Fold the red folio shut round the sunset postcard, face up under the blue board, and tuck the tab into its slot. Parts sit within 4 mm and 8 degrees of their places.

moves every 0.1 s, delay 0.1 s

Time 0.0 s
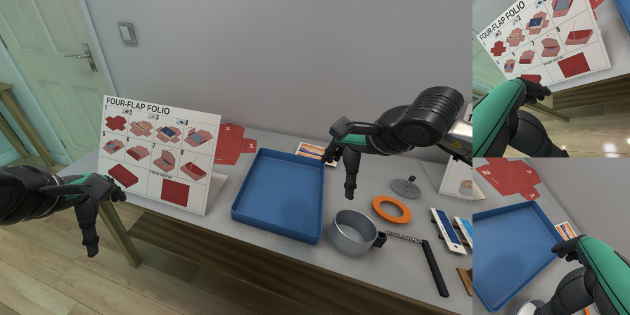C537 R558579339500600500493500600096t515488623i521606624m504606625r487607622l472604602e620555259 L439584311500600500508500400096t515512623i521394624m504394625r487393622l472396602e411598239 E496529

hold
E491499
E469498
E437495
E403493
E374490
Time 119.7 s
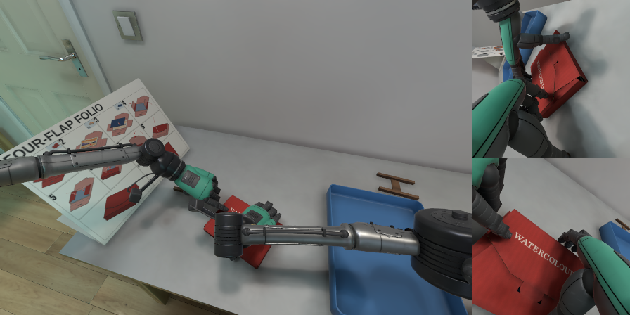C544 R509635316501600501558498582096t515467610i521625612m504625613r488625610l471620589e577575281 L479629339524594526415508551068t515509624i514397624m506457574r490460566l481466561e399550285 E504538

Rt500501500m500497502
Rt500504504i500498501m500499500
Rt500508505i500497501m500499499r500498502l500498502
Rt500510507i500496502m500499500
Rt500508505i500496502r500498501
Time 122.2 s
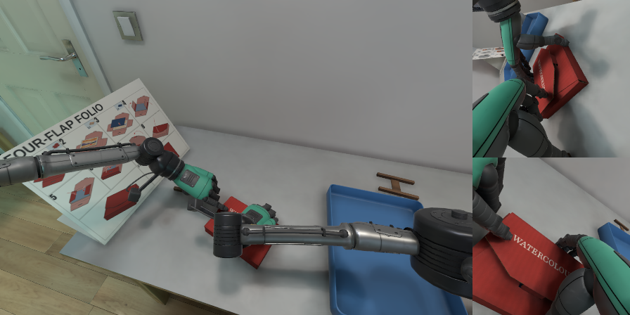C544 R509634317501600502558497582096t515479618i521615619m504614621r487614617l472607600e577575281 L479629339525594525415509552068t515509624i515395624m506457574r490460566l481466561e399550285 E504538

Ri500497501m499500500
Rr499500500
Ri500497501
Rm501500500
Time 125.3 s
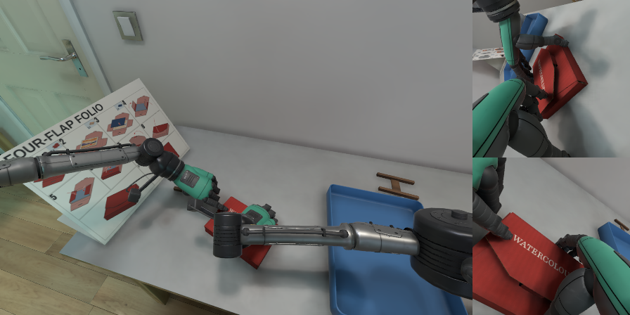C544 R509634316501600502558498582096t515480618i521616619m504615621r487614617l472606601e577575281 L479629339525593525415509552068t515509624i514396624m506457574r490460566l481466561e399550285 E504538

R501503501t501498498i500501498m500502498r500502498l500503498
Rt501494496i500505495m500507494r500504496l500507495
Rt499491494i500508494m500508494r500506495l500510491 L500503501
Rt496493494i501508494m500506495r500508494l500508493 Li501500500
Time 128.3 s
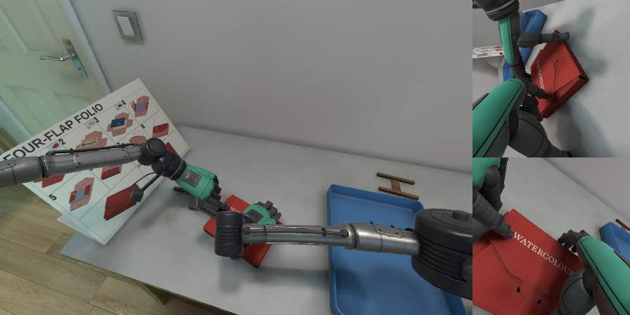C544 R509635317501600501558498582096t515469612i521624612m504624613r487625610l471620589e577575281 L479630340524594526415508552068t515509624i513396624m506457574r490460566l481466561e400551286 E504538

L501500500e502496502
Rt500501500
hold
R500500500 L500500500
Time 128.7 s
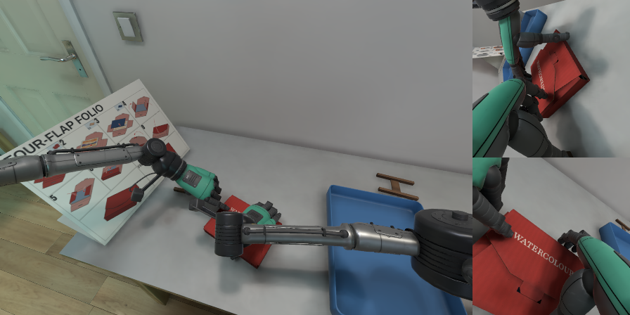C544 R509635317501600501558498582096t515469612i521624612m504624613r487625610l471620589e577575281 L480630340524594526415508552068t515509624i513397624m506457574r490460566l481466561e400550286 E504538

L500500500
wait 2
Rt500499499i500497502m500498502r500498502l501497503
Rt500501501i500499501m500501500r500494505l501495505
Rt500504503i500498501m500499500r500495504l501496504
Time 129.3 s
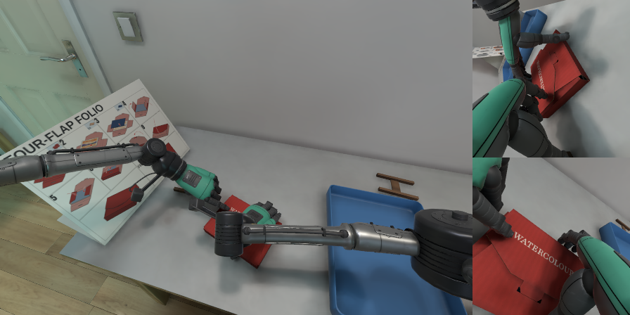C544 R509635317501600501558498582096t515469611i521623613m504624613r487624610l471620590e577575281 L479630340524594526415507552068t515509624i513397624m506457574r490460566l481466561e400550286 E504538

hold
Rt500505503i500497501l500499501
R500499500m500499501
Rt500504502r500498501l500499501
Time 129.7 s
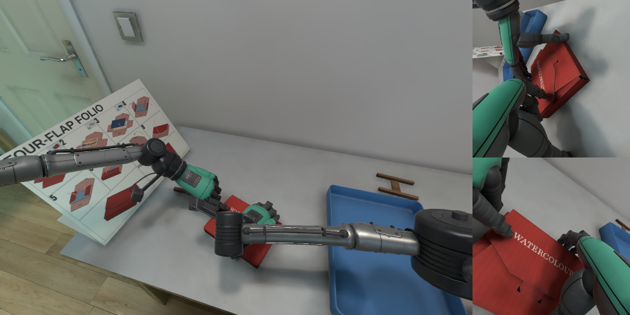C544 R509635317501600501558498582096t515471613i521621614m504623613r487621613l472616594e577575281 L479630340524594526415507552068t515509624i513397624m506457574r490460566l481466561e400550286 E504538

Rt500505502i500497502m500498501l500499501
Rt500506503i500496503m500498502r500497501l500498501
Rt500506503i500494504m500497502l500498501
Rt499506503i500493504m500497502l500498501
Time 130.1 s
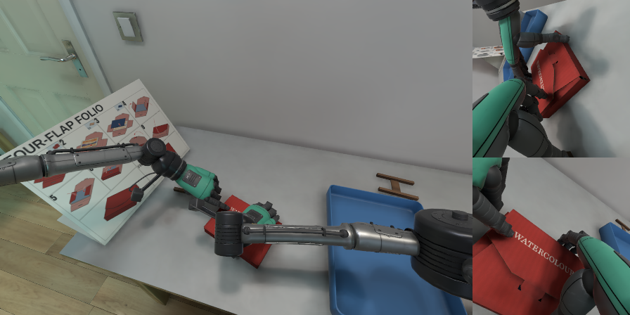C544 R509635317501600501558498582096t515475615i521621614m504621615r487620613l472614595e577575281 L479630340524594526415508552068t515509624i513396624m506457574r490460566l481466561e400550286 E504538

Rt499504502i500495502l500499501
Rt500502501i500498501r500501500
Rt500500501l500499501
Rt500499499i500499501m500501500 Li500501500
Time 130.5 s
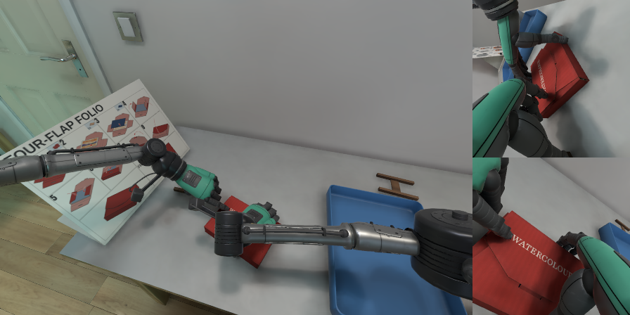C544 R509635317501600502558498582096t515477616i521617616m504619617r487618614l472612596e577575281 L479630340524594526415507552068t515509624i513396624m506457574r490460566l481466561e400550286 E504538

Rt500501501i500497502m500499501l500499501 Li500501500
R500500499t500506503i500495503m500498502r500499501 L500500500i501500500
Rt500510504i500493503m500496501r500498501 Li500500501
R499499498i500493503m500497501 L499499499
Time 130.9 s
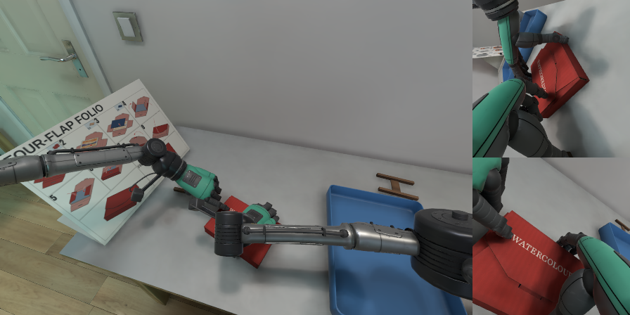C544 R509635317501600502558498582096t515476616i521618617m504618618r487619614l472611597e577575281 L479630340524594526415507552068t515509624i513396624m506457574r490460566l481466561e400550286 E504538

Rt500510504i500491504m500496502r500498501l500498501 L499499498
hold
Rm500496502
Rt500509503r500499501l500499501 L499501500
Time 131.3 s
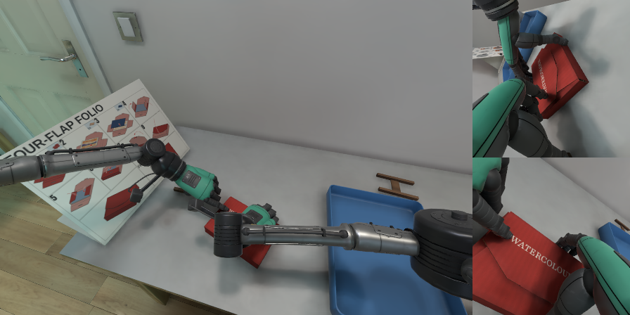C544 R509634317501600502558498582096t515480618i521615618m504615619r487617615l472609598e577575281 L479630340524594526415507552068t515509624i514397624m506457574r490460566l481466561e400550286 E504538

Ri500493503m500496502
Rr500499501l500499501
Rm500495502r500498501l500499501
Rt500509503i500492503l500499501
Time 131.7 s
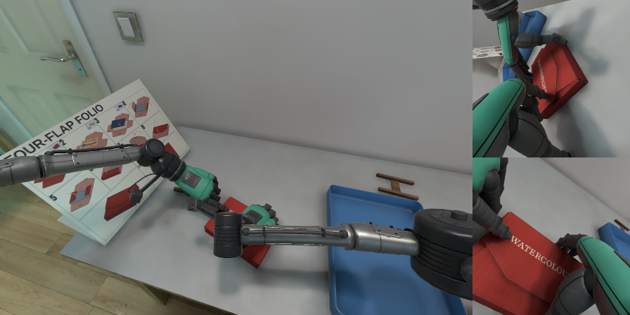C544 R509634317501600502558498582096t515481619i521614619m504615620r487616616l472608599e577575281 L479630340524594526415507552068t515509624i513397624m506457574r490460566l481466561e400550286 E504538

L500502500
Rm500494502r500498501l500499501 L500503500
L500503500
L500503500
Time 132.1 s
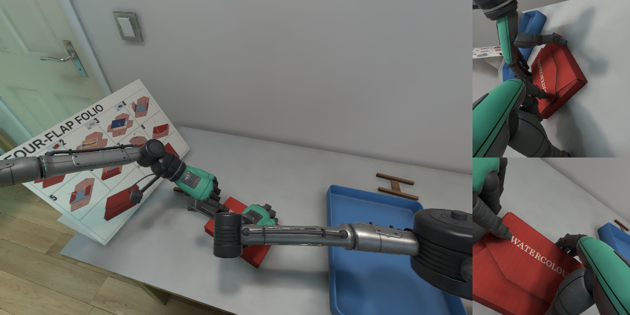C544 R509634317501600502558498582096t515481619i521614619m504614620r487615617l472607600e577575281 L479630340524594526415508552068t515509624i513396624m506457574r490460566l481466561e400550286 E504538

Rr500497501
hold
hold
Rt500506502i499495502m500496501r500498501 L501501501
R500501500t500501500i500499500m500499500r500499500 L501500501
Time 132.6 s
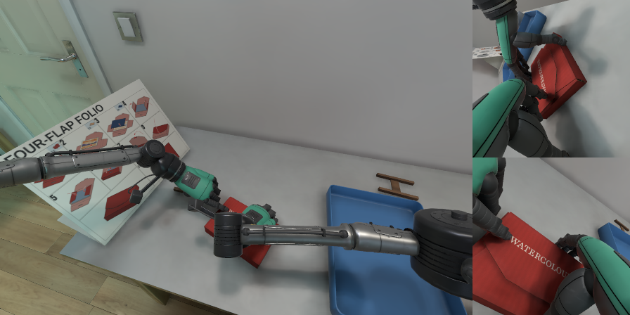C544 R509634317501600502557498582096t515481619i521614619m504614621r487614617l472607601e577575281 L479630340524593526415508552068t515509624i512396624m506457574r490460566l481466561e400550286 E504538

R500502500t500499500i500501500m500501500r500501499l500501499
Rt500498499i500501499m500502499r500502499l500502499 L501500501
Rt499498499i500502499m500502499r500502499l500503498 L501500502
Rt500498498i500502498m500502498r500503498
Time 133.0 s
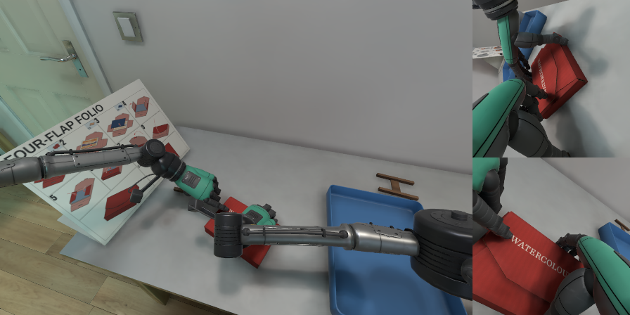C544 R509634317501600502557498582096t515479618i521616618m504616620r487616616l472607601e577575281 L479630340524594526415508552068t515509624i513396624m506457574r490460566l481466561e400550286 E504538

Rt500496497i500503497m500503497r500503497l500504497 L501500501
Rt498497498r500503498l500503498
Rt500497498i500501499l500505496
Rr500502499l500507494
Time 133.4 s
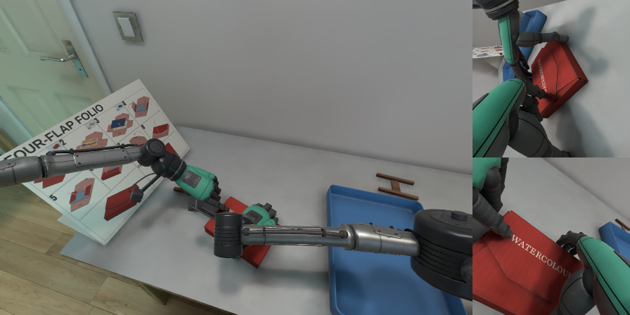C544 R509635317501600501558498582096t514475616i521619615m504619617r487619613l472611598e577575281 L479630340524594526415508552068t515509624i513396624m506457574r490460566l481466561e400550286 E504538

Ri500500501m500501500
Rl500503497 L501498501
L501495501i501500500
hold
